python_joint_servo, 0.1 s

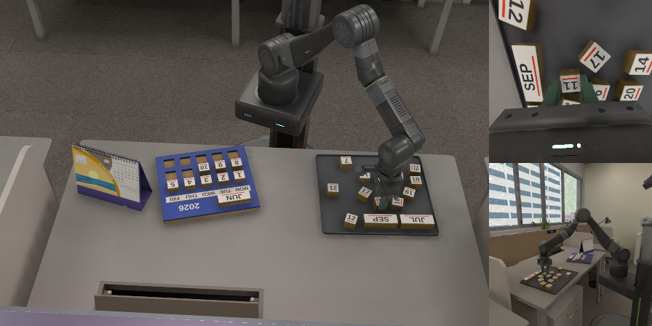R joints -59 53 68 0 59 -60, 424 480 35, 0 0 -100, -88 -48 0, 32. Torso joints 411. Base. Camera 1607 509 1448, -61 -25 -75, -39 92 1
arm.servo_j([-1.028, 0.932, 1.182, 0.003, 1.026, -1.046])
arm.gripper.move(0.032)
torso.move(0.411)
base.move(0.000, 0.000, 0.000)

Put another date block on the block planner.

arm.servo_j([-1.028, 0.918, 1.180, 0.003, 1.043, -1.047])
arm.gripper.move(0.000)
